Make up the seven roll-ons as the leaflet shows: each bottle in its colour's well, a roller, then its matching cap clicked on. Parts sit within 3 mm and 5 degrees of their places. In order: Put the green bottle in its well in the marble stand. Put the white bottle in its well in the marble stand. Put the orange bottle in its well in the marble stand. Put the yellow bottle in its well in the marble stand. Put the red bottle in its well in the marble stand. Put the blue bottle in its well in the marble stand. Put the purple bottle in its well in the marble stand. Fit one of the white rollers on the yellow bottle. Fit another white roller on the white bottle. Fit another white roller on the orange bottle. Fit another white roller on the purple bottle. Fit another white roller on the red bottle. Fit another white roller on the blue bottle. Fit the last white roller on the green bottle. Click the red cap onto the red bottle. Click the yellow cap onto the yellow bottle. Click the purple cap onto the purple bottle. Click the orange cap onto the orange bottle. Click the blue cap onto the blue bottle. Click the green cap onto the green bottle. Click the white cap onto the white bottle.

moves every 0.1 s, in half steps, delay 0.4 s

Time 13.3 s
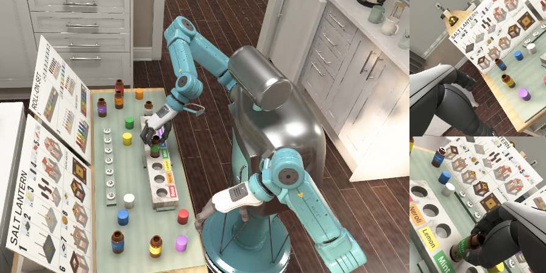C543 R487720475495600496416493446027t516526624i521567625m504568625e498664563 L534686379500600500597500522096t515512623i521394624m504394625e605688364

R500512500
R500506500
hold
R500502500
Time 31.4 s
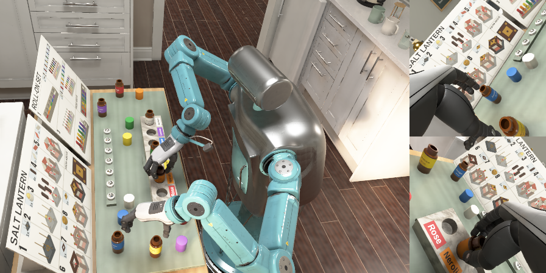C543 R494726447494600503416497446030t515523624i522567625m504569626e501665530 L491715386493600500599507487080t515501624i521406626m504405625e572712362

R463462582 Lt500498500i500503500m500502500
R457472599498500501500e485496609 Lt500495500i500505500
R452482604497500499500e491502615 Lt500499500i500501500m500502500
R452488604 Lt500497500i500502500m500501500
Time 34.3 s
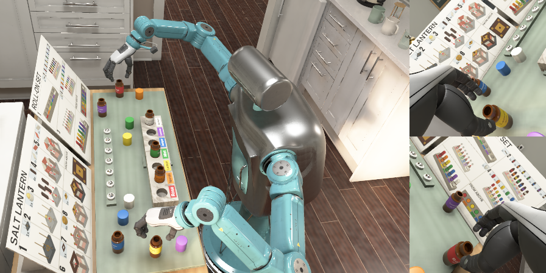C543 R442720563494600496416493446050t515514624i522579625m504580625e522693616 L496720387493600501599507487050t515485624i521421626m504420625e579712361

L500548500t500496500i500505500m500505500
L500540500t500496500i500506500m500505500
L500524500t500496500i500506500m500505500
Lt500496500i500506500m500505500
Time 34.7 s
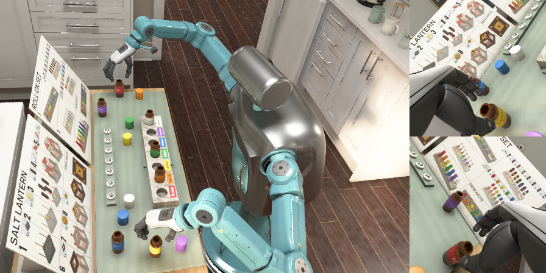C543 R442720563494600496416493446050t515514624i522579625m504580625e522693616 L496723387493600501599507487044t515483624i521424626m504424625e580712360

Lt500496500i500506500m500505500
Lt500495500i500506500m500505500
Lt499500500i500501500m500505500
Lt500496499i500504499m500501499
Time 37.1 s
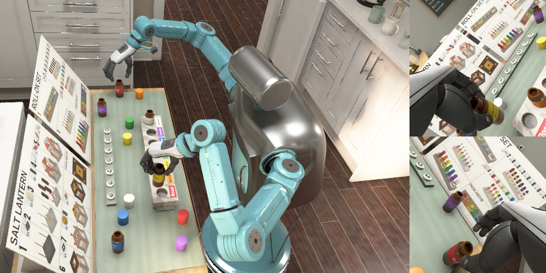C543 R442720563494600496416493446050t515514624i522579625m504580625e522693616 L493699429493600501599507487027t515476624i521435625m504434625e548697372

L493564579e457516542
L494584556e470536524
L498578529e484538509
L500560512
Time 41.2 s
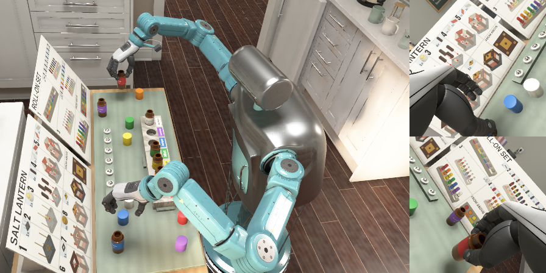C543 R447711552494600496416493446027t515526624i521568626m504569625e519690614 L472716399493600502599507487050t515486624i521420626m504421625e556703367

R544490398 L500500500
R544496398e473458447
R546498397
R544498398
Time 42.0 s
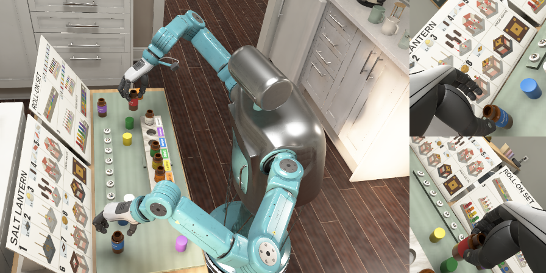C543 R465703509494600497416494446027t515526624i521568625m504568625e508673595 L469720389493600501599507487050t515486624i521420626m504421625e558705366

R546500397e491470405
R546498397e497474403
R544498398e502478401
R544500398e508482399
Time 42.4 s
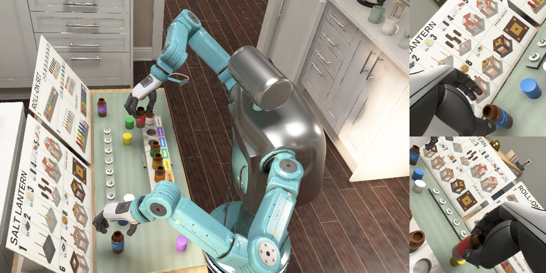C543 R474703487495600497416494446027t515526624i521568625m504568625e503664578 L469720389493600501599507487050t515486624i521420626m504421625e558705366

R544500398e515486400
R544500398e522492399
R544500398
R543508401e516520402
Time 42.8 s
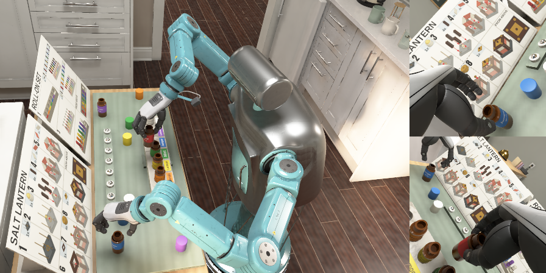C543 R483703466495600497416494446027t515526624i521568625m504568625e501659557 L469720389493600501599507487050t515486624i521420626m504421625e558705366

R534540422e504536420
R523572446
R511576474e487540468
R506558490e480538488
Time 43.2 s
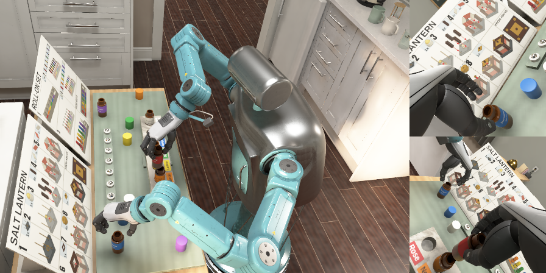C543 R492703444495600497416494446027t515526624i521567625m504568625e506657535 L469720389493600501599507487050t515486624i521420626m504421625e558705366

R502532499e484528495
Re493512499
hold
R500498500
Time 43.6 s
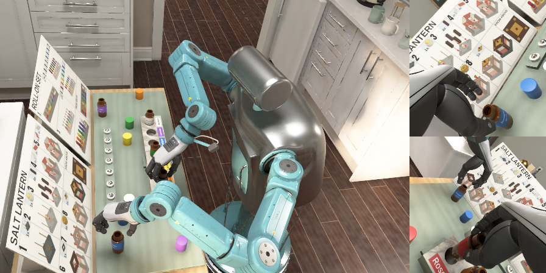C543 R496716434495600497416494446027t515526624i521567625m504568625e505665521 L469720389493600501599507487050t515486624i521420626m504421625e558705366

hold
hold
R500504500
R503510501
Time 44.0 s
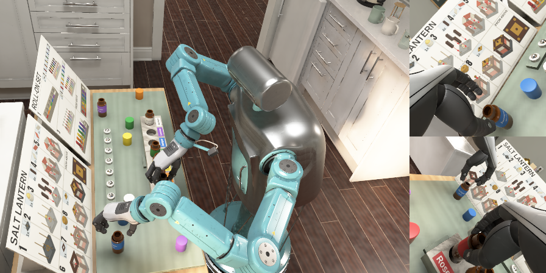C543 R496719434495600497416494446027t515526624i521567625m504568625e503668521 L469720389493600501599507487050t515486624i521420626m504421625e558705366

R503516501
R500522500e490518499
R500526500e486526499
R500524500e489522497
R500518500e493514499
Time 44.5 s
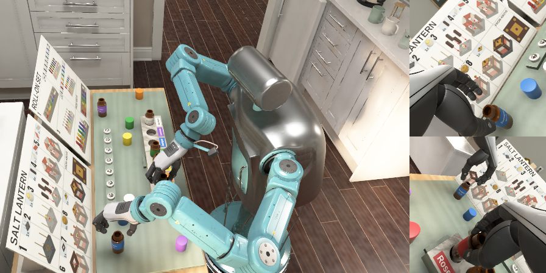C543 R497720434495600496416494446027t515526624i521567625m504568625e503669521 L469720389493600501599507487050t515486624i521420626m504421625e558705366

R500512500
L500500500
hold
R500502500
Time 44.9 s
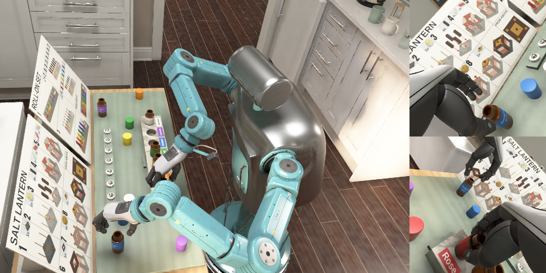C543 R497725434495600496416494446027t515526624i521567625m504568625e501673520 L469720389493600501599507487050t515486624i521420626m504421625e558705366

hold
hold
R500500500t500508498i500495499m501498499 L500522500t500493500i500505500m500505500
Rt500499500i500499500m500499500 L500544500
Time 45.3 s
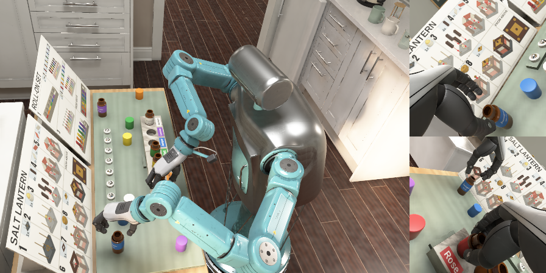C543 R497726434495600496416494446027t515526624i521568625m504568625e500674520 L469720389493600501599507487050t515486624i521420626m504421625e559705366

Ri500501500m500501500 L500550500i500505500
Rt500499500i500502500m500502500 L499540503t500496500i500506500m500505500
Rt500499500i500502500m500503500 L500524500t500496500i500506500m500505500
R500496500t500497500i500503500m500503500 Li500506500
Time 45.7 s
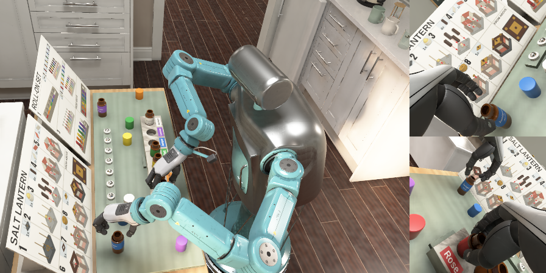C543 R497726434495600497416494446028t515526624i521568625m504569625e500674520 L469723389493600501599507487046t515483624i521422626m504423625e559705366

R497476504t500490500i500508500m500508500 L500502500t500496500i500506500m500505500
R492454511i500508500 Lt500496500i500506500m500505500
R475446534i500507500m500506500 Lt500501500i500501500
R458450560 Lt500499500i500503499m501500500
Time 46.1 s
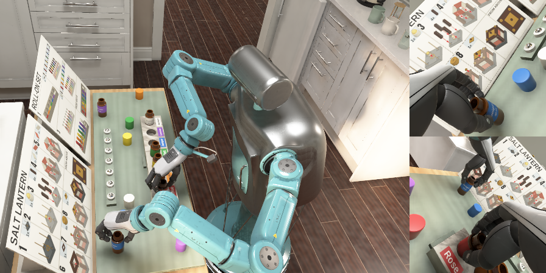C543 R497726434495600497416494446032t515524624i521570625m504571625e500674520 L469730389493600501599507487033t515478624i521430626m504429625e561709365

R445468578 Lt500492498i500506498m500501499
R442486585e473498592 Lt501485497i499510498m500502499
R438496587e477504595 Lt502482495i499511497m500504498
R438498587e481512593 L500496500t502483496m500505499
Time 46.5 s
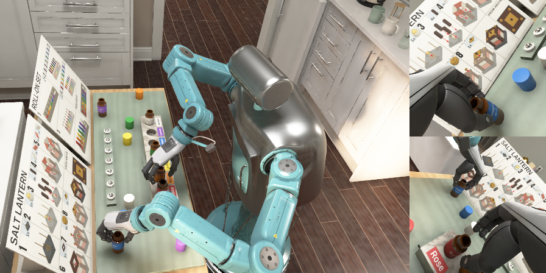C543 R493717439495600496416493446049t515515624i521578625m504579625e500671524 L469730389493600501599507487030t515478625i521433626m504433625e561709365

R438500587e486516590 L501476502i499512497
R438500587e492516589 L501452506e490478503
R439500589e498516588 L504428523
R439500589 L506416544
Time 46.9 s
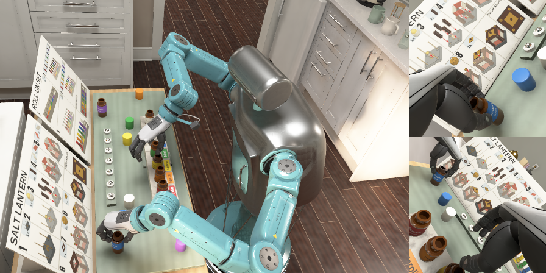C543 R481714457494600496416493446050t515514624i521579625m504579625e495670543 L469730389493600501599507487027t515475624i521434626m504433625e561709365

R438502589 L508422569
R437502588 L510436584
R438500587 L512452596
R438500587e514520563 L514464604
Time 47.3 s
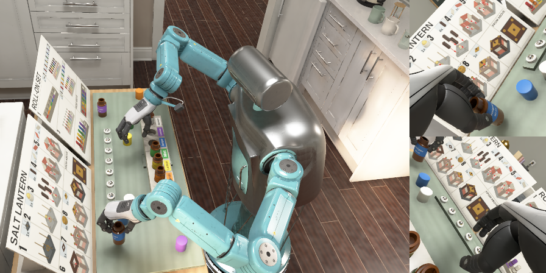C543 R468714475494600496416493446050t515514624i521579625m504579625e493674562 L470719392493600501599507487027t515475624i521434626m504433625e559705366

R439502589e519516558 L515476606
R439504589 L515484606
R439504589 L514490609
R438506587 L514494609e453476542
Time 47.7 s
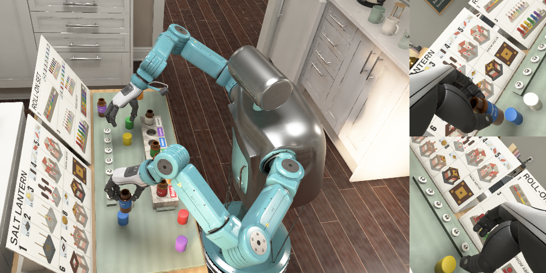C543 R455714494495600496416493446050t515514624i521579625m504579625e494680578 L472706410493600501599507487027t515475624i521434626m504433625e551699370

R438510587 L514498609e453476547
R443516582 L514498609e452472554
R455520564 L515500610
R470522542 L515500610
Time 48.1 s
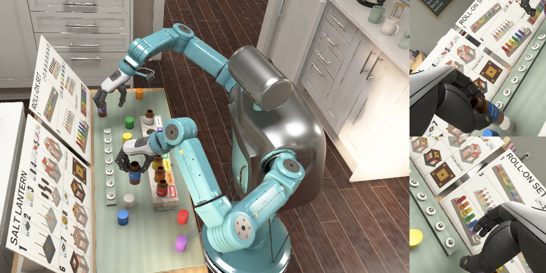C543 R442715513495600496416493446050t515514624i521579625m504579625e498684590 L475703433493600501599507487027t515475624i521434626m504433625e541695377

R486516519 L516500608
R497506506 L516500608
L514502609
L514508604e476464577
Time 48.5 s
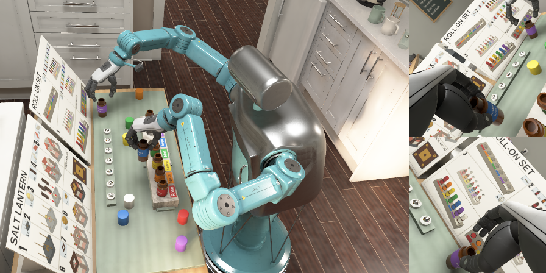C543 R432719528495600496416494446050t515514624i521579625m504579625e501689596 L479703456493600501599507487027t515475624i521434626m504433625e531689388

L512540583e485480552
L508570555e485510531
L504576528e486530512
L500558509
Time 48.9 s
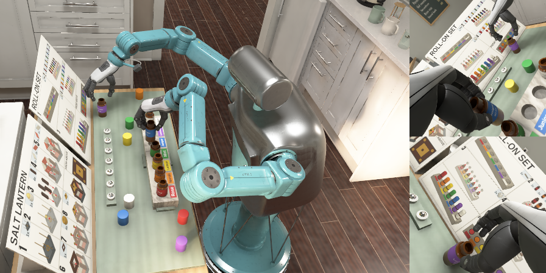C543 R431720530495600496416493446050t515514624i521579625m504579625e501690596 L482704479493600501599507487027t515475624i521434626m504433625e522684405

L501530502
L500510500
hold
L502500499
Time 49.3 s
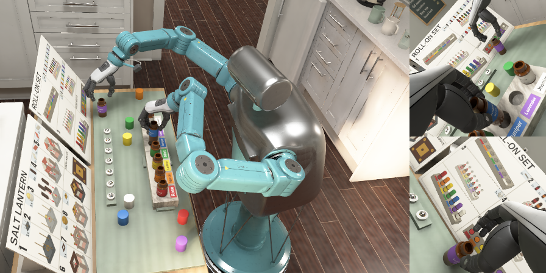C543 R430720530495600496416493446050t515514624i521579625m504579625e501690596 L484717489493600501599507487027t515475624i521434626m504433625e519684414

hold
hold
L498512501
L498526501
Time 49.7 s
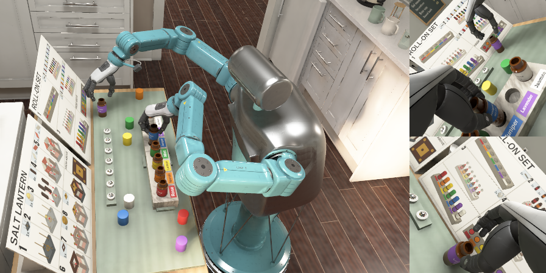C543 R431720530494600496416493446050t515514624i521579625m504579625e501690596 L484719490493600501599507487027t515475624i521434626m504433625e518686414

L500532500
L500528500
L500520500
L500510500
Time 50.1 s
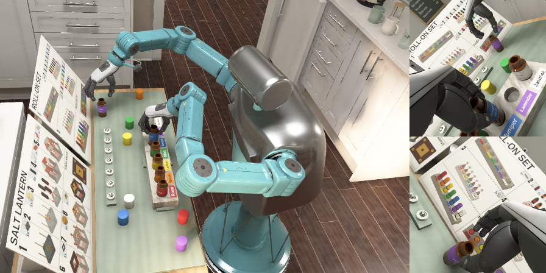C543 R431720530494600496416493446050t515514624i521579625m504579625e501690596 L484721490493600501599507487027t515475624i521434626m504433625e518687413

L500504500
L500502500
hold
hold
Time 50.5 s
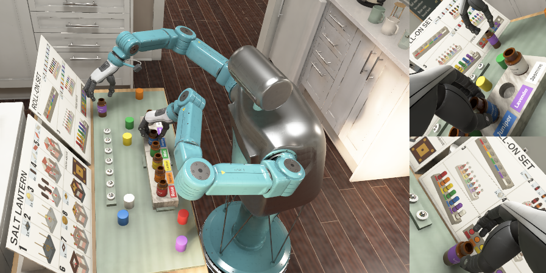C543 R431720530494600496416493446050t515514624i521579625m504579625e501690596 L484726490493600501599507487027t515475624i521434626m504433625e517690413

R500522500t500506500i500495500m500496500 Lt501492498i500506498m500503499
R500544500 L500500500t500499500i500501500m500501500
R500550500i500495500m500496500 Lt500501500i500499500m500499500
R500540500t500505500i500495500m500496500 Lt500501500i500498500m500498500
R500522500t500504500i500495500m500496500 Lt500502500i500498500m500497500
R500508500t500504500i500495500m500496500 L500496500t500502500i500497500m500497500
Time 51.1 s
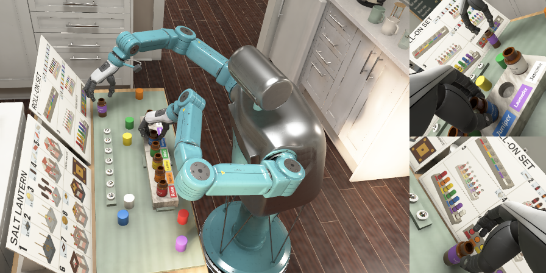C543 R431721530494600496416493446049t515515624i521579625m504579625e501691597 L484726490493600501599507487027t515475624i521434626m504433625e517691413

Rt500504500i500495500m500496500 L496478497t500508500i500490500m500492500
Rt500504500i500495500m500496500 L493456492t500507500m500492500
Rt500499500i500495500m500496500 L476444472500496500500t500504500
Rt500499500i500501500m500496501 L455446452500492500500i500498499
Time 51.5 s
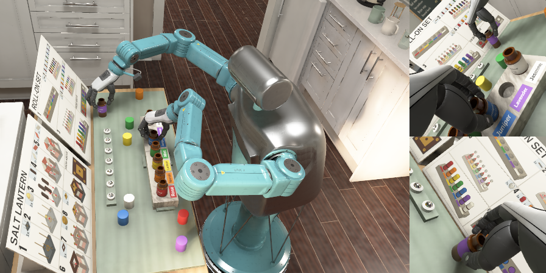C543 R431730530495600496416494446036t515522624i521572625m504573625e501694598 L484726490493600501599507487031t515478624i521432626m504431625e517691413

Rt500504499i500498499m500501500 L442462436500490500500e517484465
Rt501512498i500495499m500500499 L435480428500492500500m501500500
Rt501517496i499490497m500498498 L431494424500492500500
R500496500t501512497i499492498 L430504422500490500500
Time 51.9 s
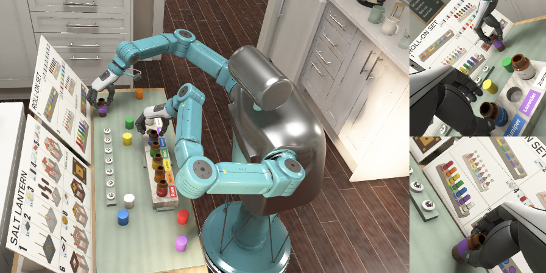C543 R431730530494600496416493446030t515523625i521568626m504569625e501694598 L481719487493600501599507488046t515484624i521422626m503423625e518687412

R502478499i499491498m500496499e501484497 L432518426499490503500
R505454497 L436532430499492503500
R519432489t502512498 L446554440500492500500
R535420481t502513497 L459568454500492500500
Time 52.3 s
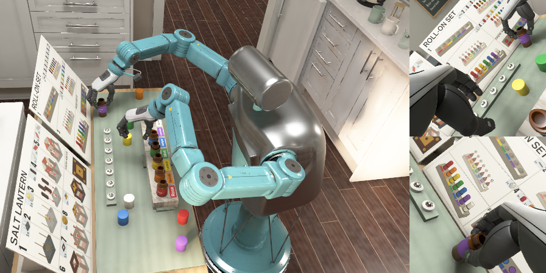C543 R431730530494600496416493446028t515525624i522567625m504569625e501695598 L468713473494600501600506494046t515484624i521422625m504422625e521687405

R556424469t502515497i500490497m501496499 L477566474498494501500e504528486
R573440459t501516496i500490497m501495498 L491552489499496503500
R587462454 L499528498
R590480452t501515496e510476501 L500512500
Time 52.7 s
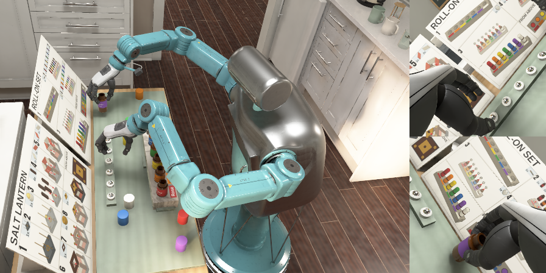C543 R432722529494600496416493446027t515525624i521567625m504568625e502691597 L454720458494600500600506501046t515484624i521422625m504422625e522692400

R591490450e506474494
R594496448e502476492
R594498448e497476483
R594504450e496476480
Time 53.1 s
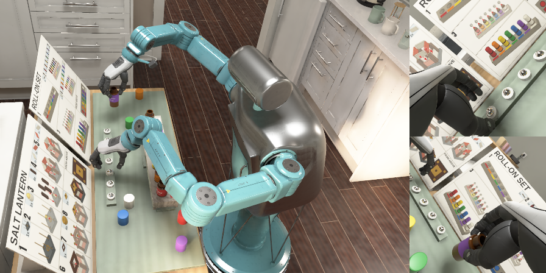C543 R447709521494600496416493446026t515526624i522566625m504569625e503684597 L451731455493600500600507504046t515484624i521422625m504422625e523698398

R580524455e491484475
R566544463e488494479
R540552478e489506488
R517550490
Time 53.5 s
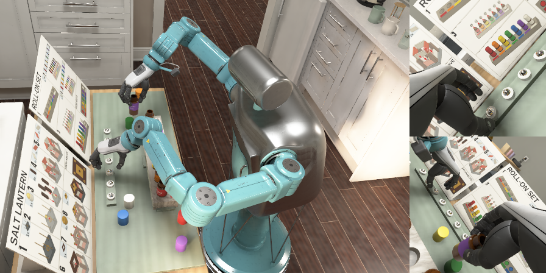C543 R466707510494600496416493446026t515526624i522566625m504568625e504679595 L451731455492600500600508504046t515484624i521422625m504422625e523697398

R503530498
R502510499
R500500500
hold
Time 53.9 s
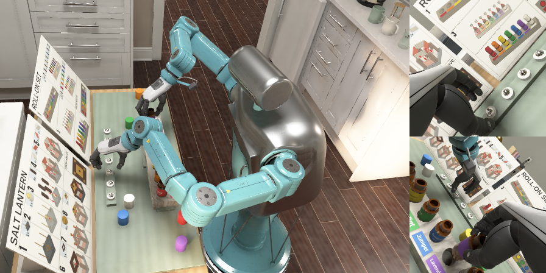C543 R480715502494600497416493446026t515526624i522566625m504568625e502677591 L451731455493600500600507504046t515484624i521422625m504422625e523698398

hold
R501504502
R503510501
R503518501
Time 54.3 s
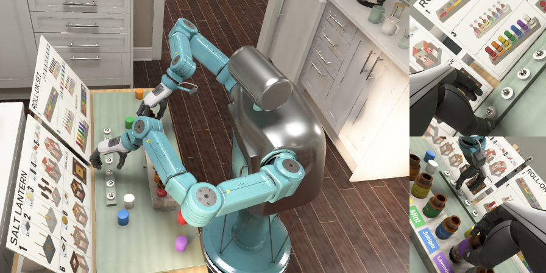C543 R481719502494600497416493446026t515526624i522566625m504568625e501679590 L451731455493600500600507504046t515484624i521422625m504422625e523698398

R501522502
R500524500
R500524500
R500518500
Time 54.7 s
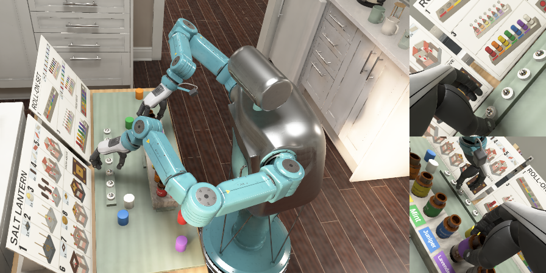C543 R481720502495600496416493446026t515526624i522566625m504568625e501680591 L451731455493600500600507504046t515484624i521422625m504422625e523698398

R500512500
hold
hold
hold
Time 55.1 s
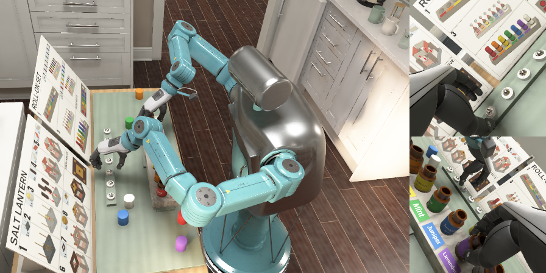C543 R481725502495600496416494446026t515526624i522566625m504568625e500682591 L451731455493600500600507504046t515484624i521422625m504422625e523698398

Rt501508499i499495499m500497500 L498516501t500495500i500504500m500505500
Rt500499500i500499500m500499500 L498532501
R498500501i500501500m500501500 L500536500t500495500i500504500m500505500
Rt500499500i500502500m500502500 L500530500t500495500i500504500m500505500
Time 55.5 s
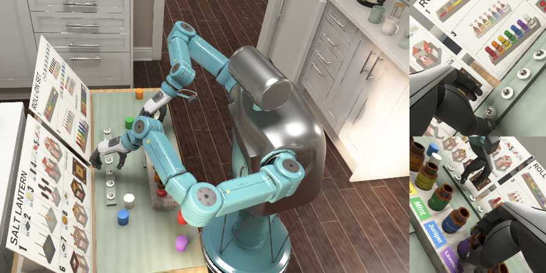C543 R481727502495600496416493446026t515526624i522566625m504569625e500683591 L451731455493600500600507504046t515484624i521422625m504422625e523698398

Rt500499500i500502500m500503500 L501518502t500496500i500504500m500505500
R500496500t500498500i500503500m500503500 Lt500496500i500504500m500505500
R500478500t500492500i500510500m500508500 Lt500496500i500504500m500505500
R493458499500502500500t500493500i500509500m500506500 Lt500495500i500504500m500505500
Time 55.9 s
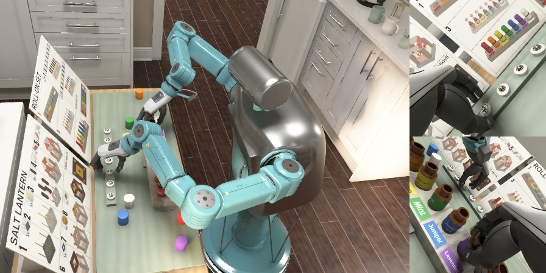C543 R481726502495600497416494446029t515524625i522567626m504569625e500683591 L451736455493600500600507504038t515480625i521426625m504427625e523700397

R472440499500504500500m500504500e508472493 Lt500495500i500504500m500505500
R450436500500506500500i499502500 Lt500495500i500504500m500505500
R425450500500508500500 Lt500500499i500504500m500505500
R409472500500510500500 Li500504500m500501499
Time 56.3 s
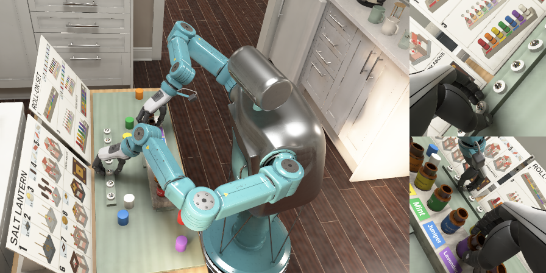C543 R481725502495600497416494446035t515522625i522571626m504573625e500682591 L451739455493600500600507504028t515475625i521431625m504433625e523702397

R400492501498510501500 Li500504500
R402504500499508503500e484508475 Li500504500
R407522501501508502500e483514477 Lt500495499i500502499m500503499
R416542501501510502500e483522477 L500496500t501489498i500506498m500506499
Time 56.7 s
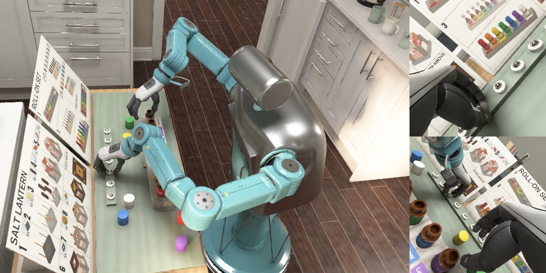C543 R471713502495600497414494449046t515517625i521578626m504577625e501678589 L451738455492600500600508504021t515472625i521435625m504437626e523702397

R435568502499510503500e482530485 L500482500t501484496i499509496m500507498
R457578501499508503500 L503458501
R479572500498506501500 L512434500500504500500t500488497i499507498
R490554499 L523416504500508500500t500491498i500504499m500505498
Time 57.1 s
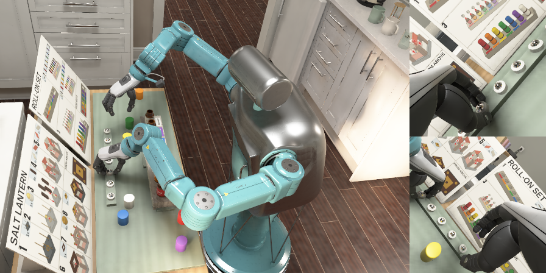C543 R451713502495600497411494455046t515516625i521578626m504577625e497680584 L451739455492600500600508504020t515473624i521437626m504437625e523702397

R498530501 L546414509500510500500e515452490
L568424515500510500500
L588450518499512498500t500490497i500505498
L599476518501512497500t500488497i500506498m500506498
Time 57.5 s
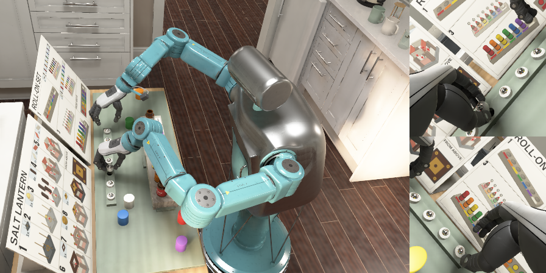C543 R440728503494600497408494460046t515516625i521578626m504577625e494687582 L452731455493600500600507503017t516470624i521439624m504439625e523698397

R499500498 L605492520501510497500t500486496i500507498
L604498518499510498500m501507498e521486477
L584504515499508498500
L559508511m501507497
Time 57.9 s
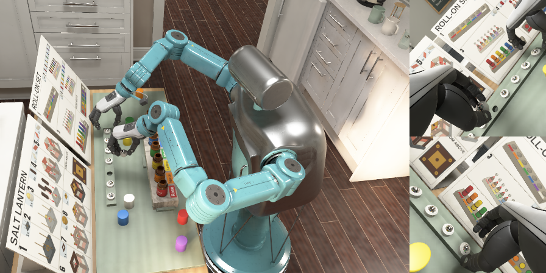C543 R440731503494600497408493461046t515516625i521578626m504577625e493688582 L465715458492600500600508495017t516471624i521439625m504439625e527690394

L532506508501502497500
Lt500488497i499506498m500506497
Lt500491498i499504499m500505498
hold
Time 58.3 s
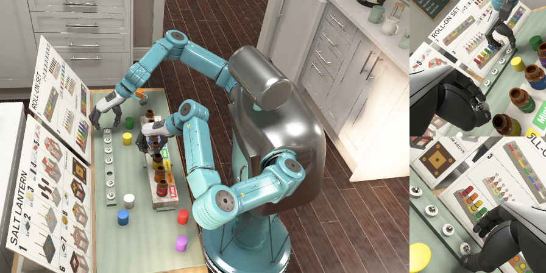C543 R440731503494600497408493461046t515516625i521578626m504577625e493688582 L486714461492600501599508488016t516470624i522439625m504439626e531688389

L500502500
L500504500498500501500t500487496i500506498m500506497
L500506500492500502500
L501510502491500500500t500485496i500507498m500508497
